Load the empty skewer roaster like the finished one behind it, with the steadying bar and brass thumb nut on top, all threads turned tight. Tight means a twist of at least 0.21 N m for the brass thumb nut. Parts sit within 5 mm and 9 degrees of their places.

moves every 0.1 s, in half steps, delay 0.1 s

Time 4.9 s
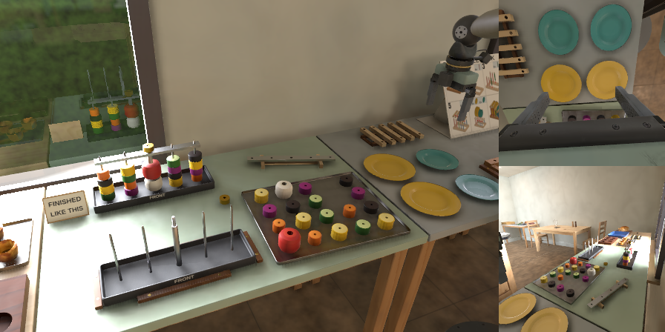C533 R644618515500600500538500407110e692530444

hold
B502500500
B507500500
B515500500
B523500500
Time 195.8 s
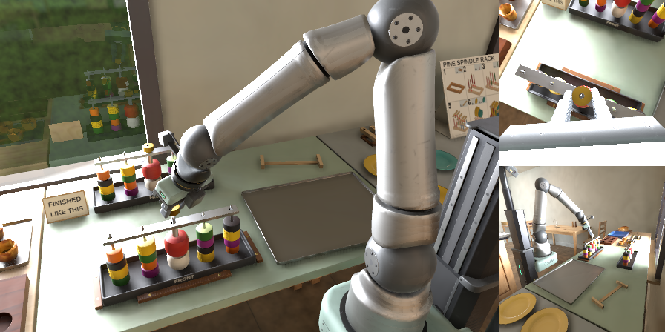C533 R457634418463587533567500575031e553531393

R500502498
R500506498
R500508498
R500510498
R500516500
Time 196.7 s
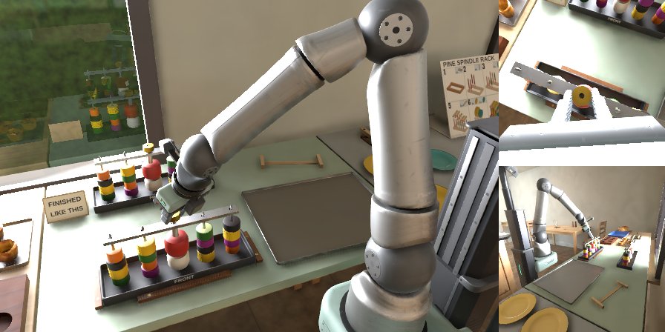C533 R457638417463587533567500574031e550532395

hold
hold
R500500500500500502510
R500500500500500502508
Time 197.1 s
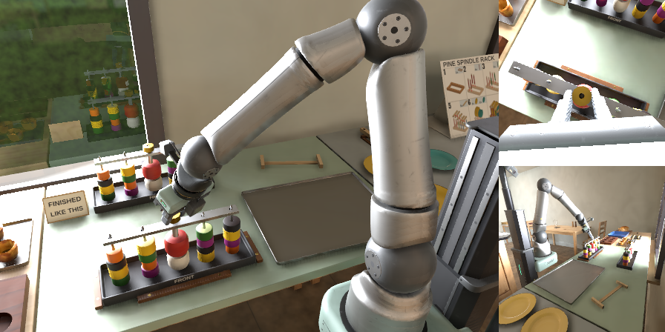C533 R457639417463587533567500574031e550532396

R500500500500500500500
hold
R500500500496500494500
R500498500488500486500e499514548
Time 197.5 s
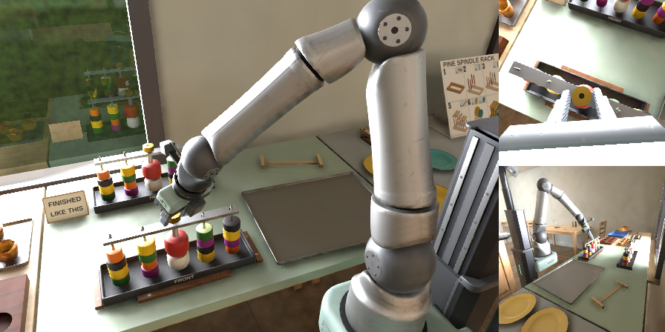C533 R457639417463587533567500575039e550532395

R500498500479500478500
R502500500475500475500
R502502496475500473500
R502504498475500471500
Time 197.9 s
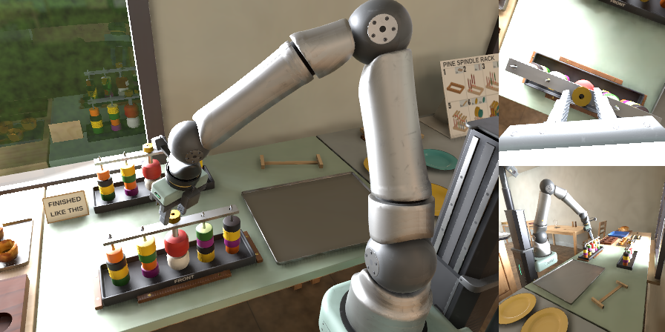C533 R457638417476595521567500574039e549536409

R502506498475500473500
R502506498477500475500
R502504498484500482500
R500504500494500492500
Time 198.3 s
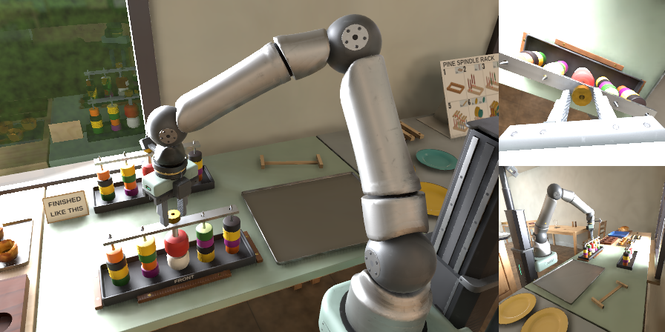C533 R458639417496600503567500574039e543545423

hold
R500500498500500500500
hold
R500500500500500500488
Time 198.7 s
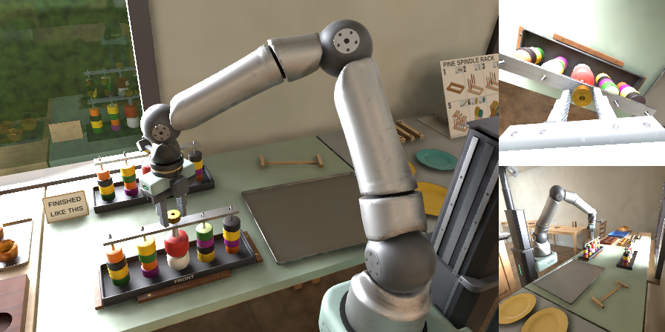C533 R458640416500600500567500574039e541547424

hold
R500500500
hold
R500500500500524500500
R500500500500568500500
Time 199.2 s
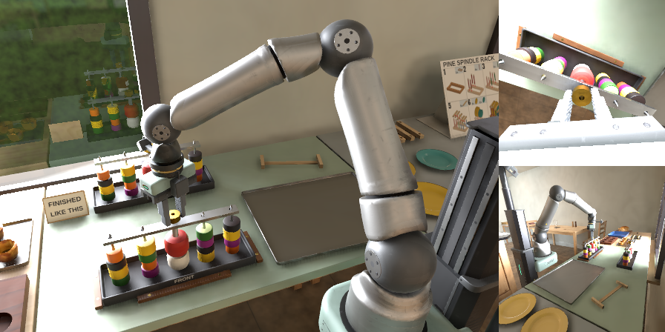C533 R458640417500600500567500574030e541547424

R500500500500600500500
R500500500500608500500e491478460
R500500500500608500500
R502500500500608500500
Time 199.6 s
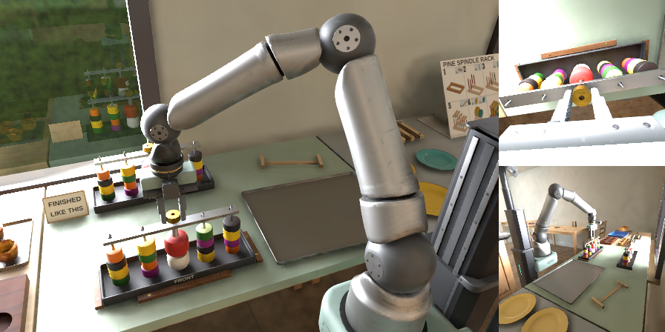C533 R458640416500600500598500518031e540542417

R502500500500608500500
R502500500500610500500e493490468
R502500500500610498500
R504500500500608498500
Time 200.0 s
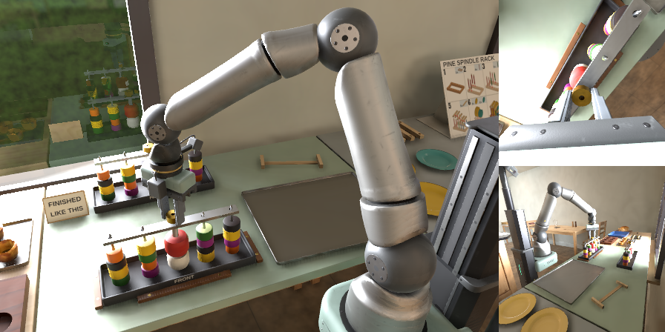C533 R458640416499600500580500440031e538539409

R504500500500608498500
R504500500500608498500
R504500498500608498500e494494480
R504500498500608498500
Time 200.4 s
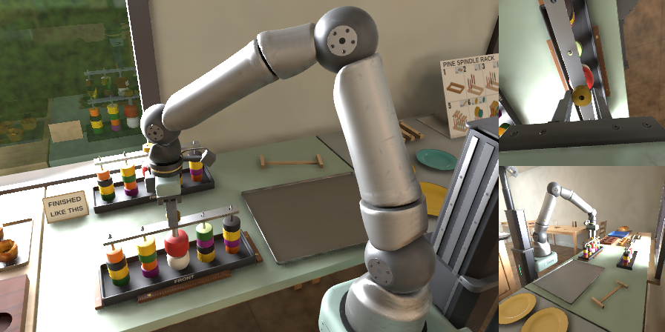C533 R457640417499600500510500400031e536537402

R504500498500608498500
R504500498500608498500
R504500496500610500500
R504500496500608500500e498498486
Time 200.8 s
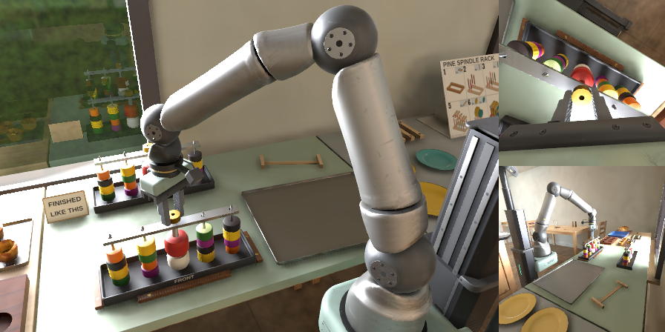C533 R458640417500600500433500426031e534536398

R504500496498608498500
R504500496498608500500
R502500496498608500500
R502500494498608500500
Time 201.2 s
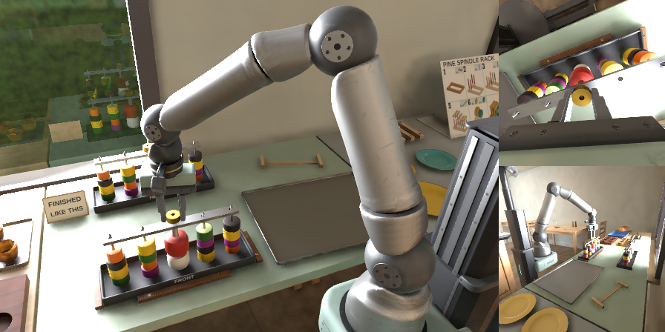C533 R458640417500600501400500499031e533536394

R502500496500608500500
R500500496500608500500
R500500496500608500500e496498492
R500500496500608500500
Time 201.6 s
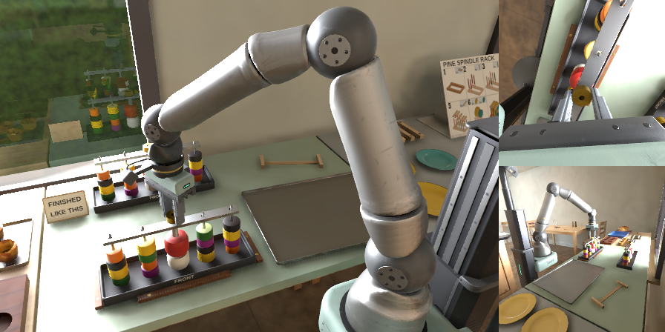C533 R458640417500600500432500573031e532536390

R500500496500584500510
R500500496500540500508
hold
R500500502
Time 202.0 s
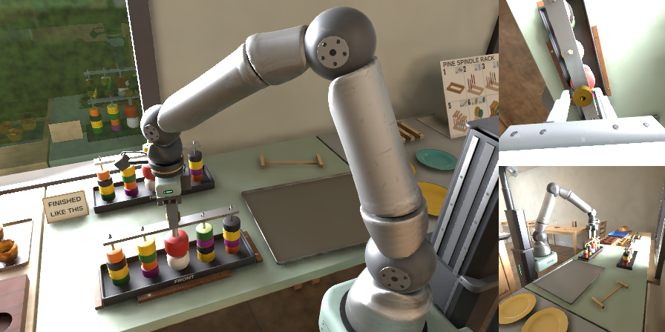C533 R458640416500600500484500599039e531535389

R500500502500474500500
R500500500500430500500
R500500500500400500500
R500500500500392500500
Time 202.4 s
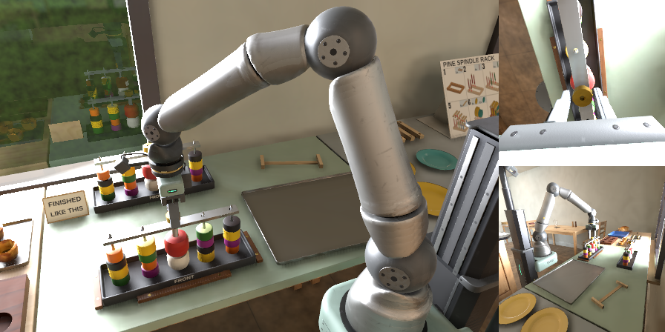C533 R458640417500600500461500592039e531535389

R500500500500392500500e506502520
R500500500500392500500
R500500500500392498500
R500500500500392498500
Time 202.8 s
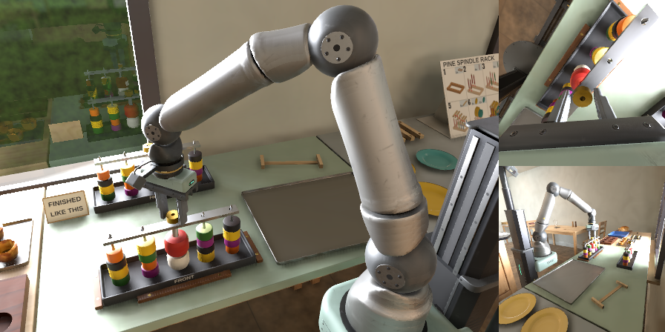C533 R458640417500600500406500534039e533536393

R500500500498392500500
R500500500498390500500e508504520
R500502500500390500500
R500500500500392500500
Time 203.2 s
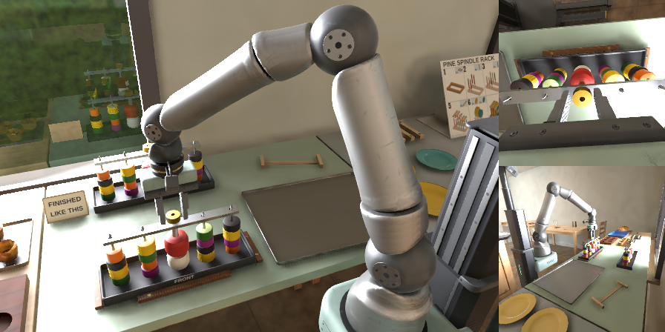C533 R458640416500600500412500453039e534536396

R500500500500392500500
R500500500500392500500e509504524
R500500500500392500500
R500500500500392500500
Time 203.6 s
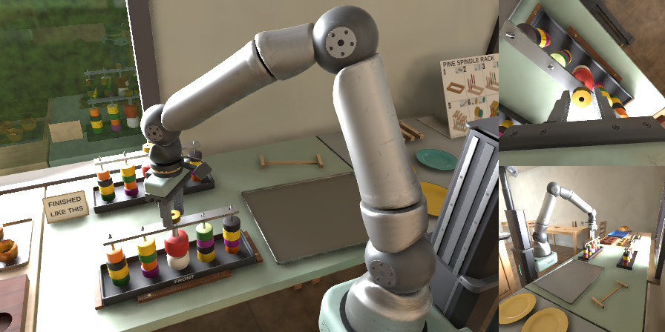C533 R458640417500600500475500403039e535537400

R500500500500392500500
R500500500500392500500e509508530
R500500500500390500500
R500500500500392500500
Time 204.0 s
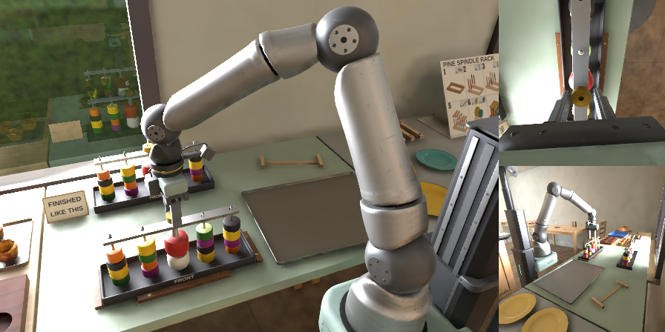C533 R458640416500600500554500416039e537538406

R500500500500392500500
R500502500500392500500e509514538
R500500500500392500500
R500500500500392500500
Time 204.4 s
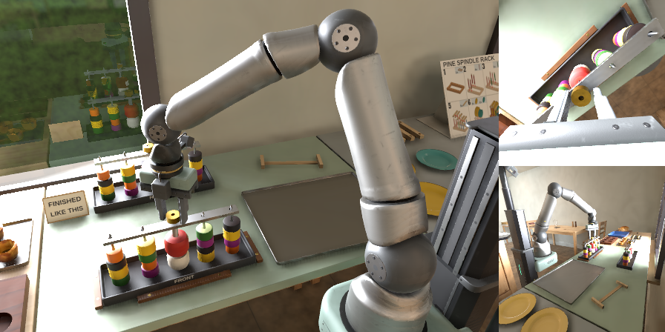C533 R458640417500600500599500483039e539541413

R500500500500392500500
R500500500500392500500e509528548
R500500500500416500500
R500500502500460500500
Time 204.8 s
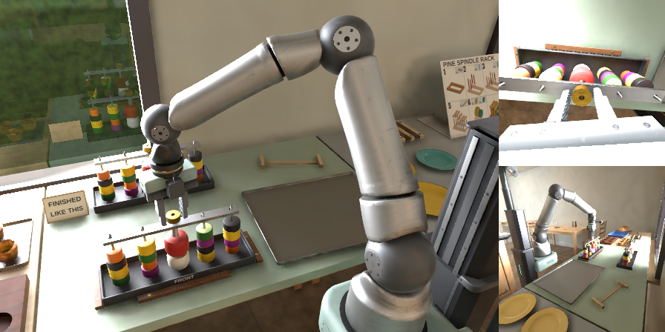C533 R458640416500600500579500561039e541545422

R500500500
hold
hold
R500500498500510500500
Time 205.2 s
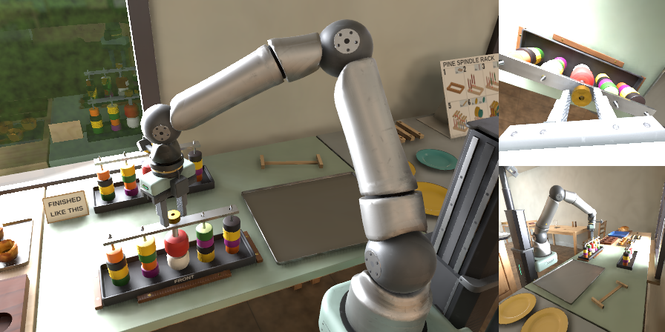C533 R458640417500600500567500574039e541547424

R500500500500516500488
R500500500500512500500
hold
hold
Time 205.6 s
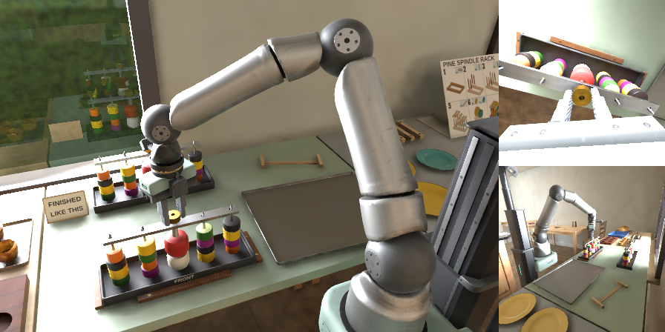C533 R458640417500600500573500569030e541546423

R500500500500508500500
R500500500500546500500
R500500500500586500500
R500500500500604500500
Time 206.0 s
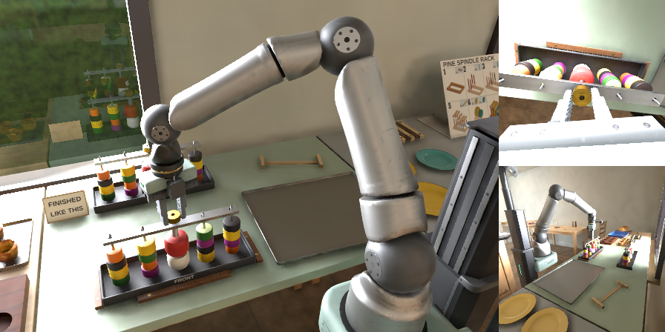C533 R458640417500600500587500549031e541545421

R500500500500608500500
R502500500500610500500e491484466
R502500500500608500500
R502500500500608500500
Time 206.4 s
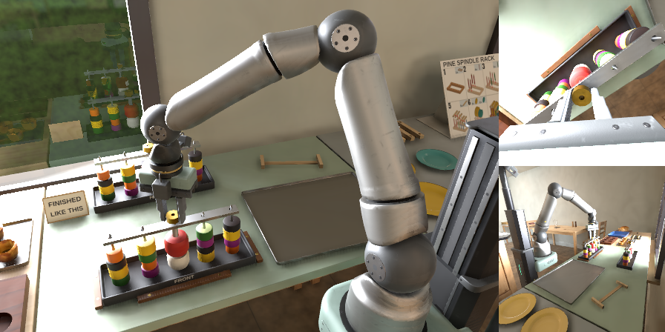C533 R458640416500600500595500469031e539541412

R502500500500608500500
R504500500500608500500
R504500500500608498500e493494476
R504500500500608498500
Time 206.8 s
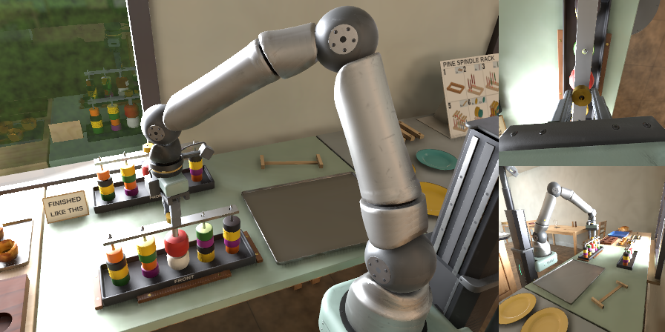C533 R457640417499600500542500409031e537538405

R504500500500608498500
R504500498500610498500
R504500498500610498500
R504500498500608498500e496496486
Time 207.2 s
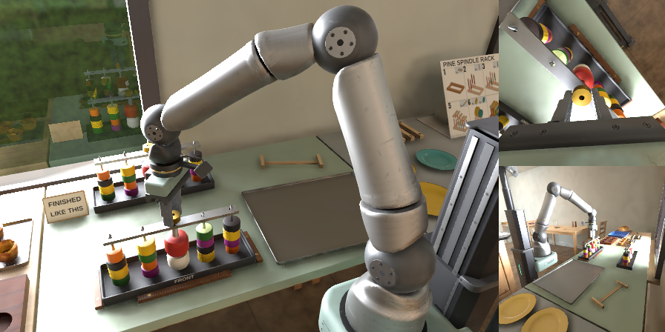C533 R457640417499600500461500408031e535537400

R504500496500608500500
R504500496498608500500
R504500496498608498500
R504500496498608498500
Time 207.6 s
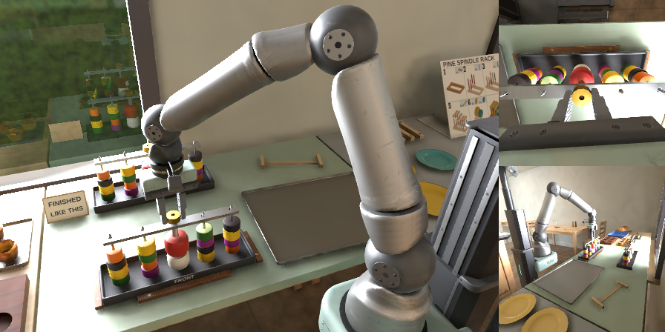C533 R458640417500600500406500467031e534536396

R502500496500608500500
R502500496500608500500e496500488
R502500496498608500500
R502500496498608500500
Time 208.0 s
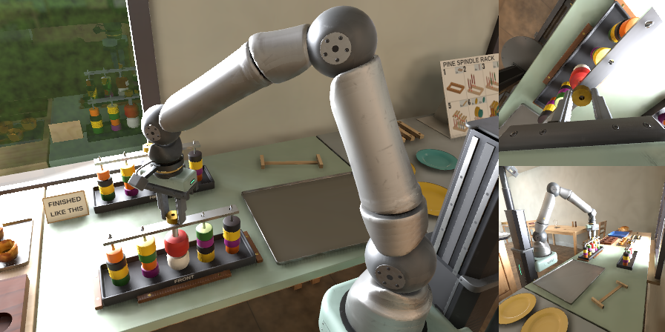C533 R458640417500600500412500547031e532536392

R500500496500608500500
R500500496500608500500
R500500496500600500510
R500500498500562500508
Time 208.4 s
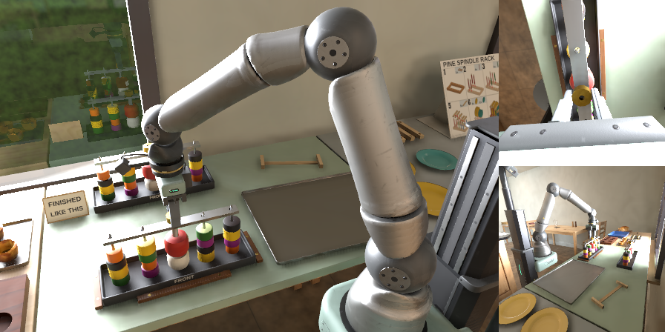C533 R458640417500600500474500597031e531536389

R500500498500522500500
hold
R500500500500492500500
R500500500500452500500e504500514
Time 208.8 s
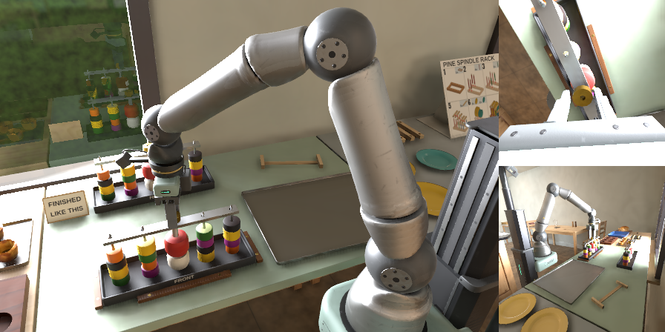C533 R458640416500600500492500600039e531535387

R500500500500412500500
R500502500500396500500
R500502500500392500500
R500500500500390500500
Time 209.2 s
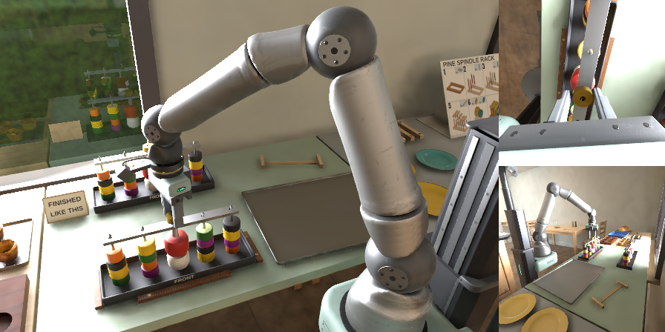C533 R458640416500600500433500575039e532535390

R500500500500390500500
R500500500500392498500e506502520
R500500500500392498500
R500500502500392500500
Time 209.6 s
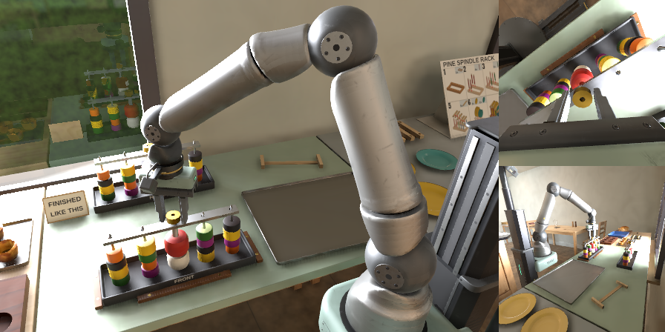C533 R458640417500600500400500501039e533536393

R500500500500392500500
R500500500500392500500e509504522
R500500500500392500500
R500500500500392500500
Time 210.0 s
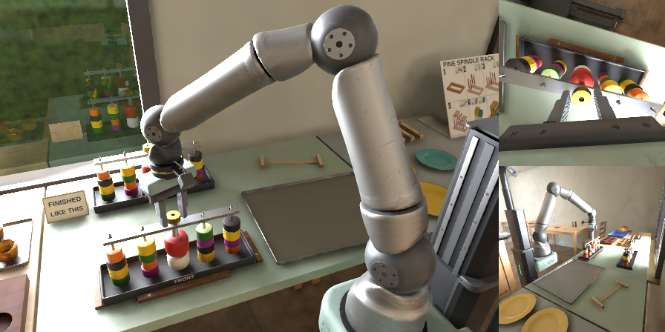C533 R458640417500600500432500427039e534536397

R500500498500390500500
R500500500500390500500
R500500502500392500500e507506528
R500500500500392498500
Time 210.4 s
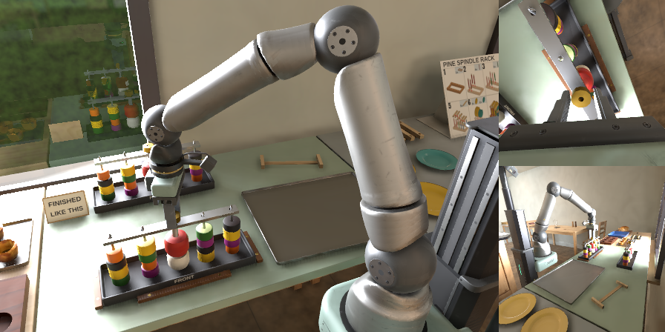C533 R458640416500600500508500400039e536537401

R500500500500392500500
R500500498500392500500
R500500500500392500500e509512534
R500500500500392500500
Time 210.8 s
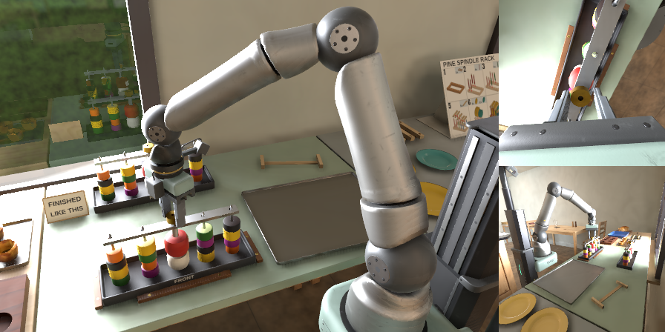C533 R458640416500600500579500439039e537538407

R500500502500392500500
R500500500500392500500
R500502500500392500500e509520544
R500502500500392500500
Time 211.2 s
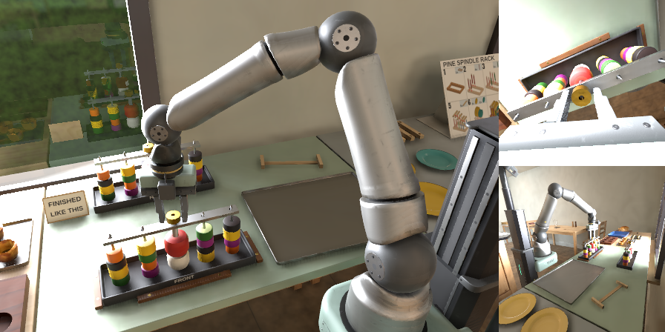C533 R458640417500600500599500517039e539541415

R500500500500398500500
R500500500500438500500
R500500500500480500500
hold
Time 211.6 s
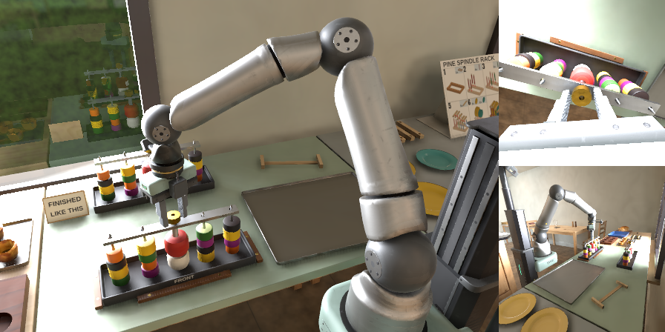C533 R458640417500600500573500569039e541546423

hold
R500500500500500500488
hold
hold
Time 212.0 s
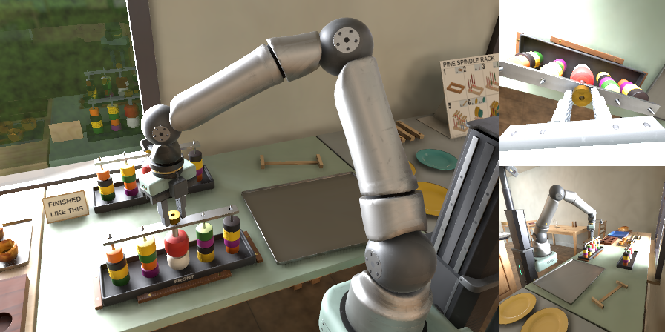C533 R458640417500600500572500569030e541546423

hold
R500500500500508500500
R500500500500546500500
R500500500500588500500
R500500500500606500500
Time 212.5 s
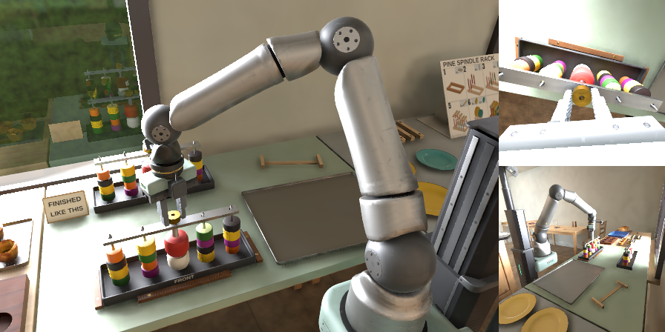C533 R458640417500600500582500557031e541545421

R500500500500608500500e491484464
R502500500500608500500
R502500500500608500500
R502500500500608498500
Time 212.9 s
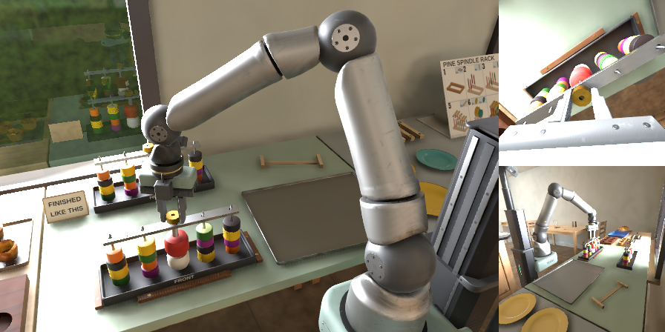C533 R458640417499600500598500479031e539541412

R502500500500608498500
R502500500500608500500e493492474
R504500500500608500500
R504500500500610498500
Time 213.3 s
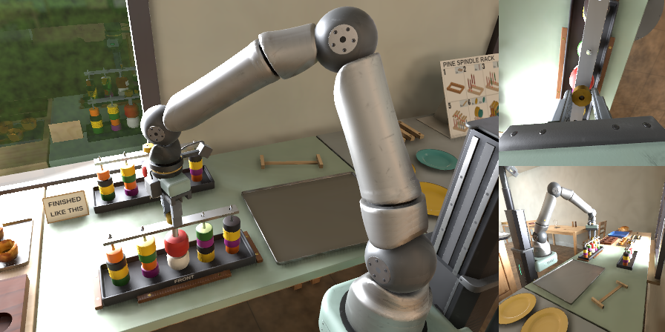C533 R458640417499600500551500414031e537538405

R504500498500610498500
R504500498500608498500
R504500498500608498500e496496484
R504500498500608500500
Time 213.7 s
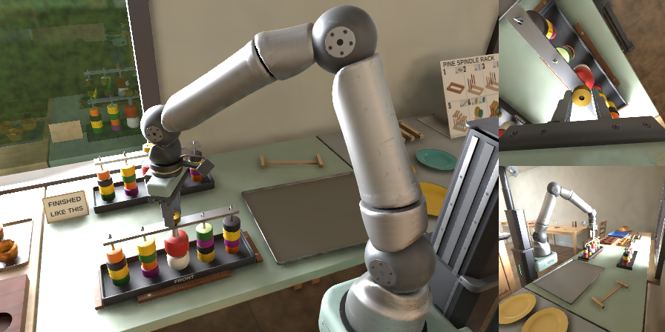C533 R458640417500600500471500404031e535537399

R504500498498608500500
R504500496498608498500
R504500496498608498500
R502500496500608500500
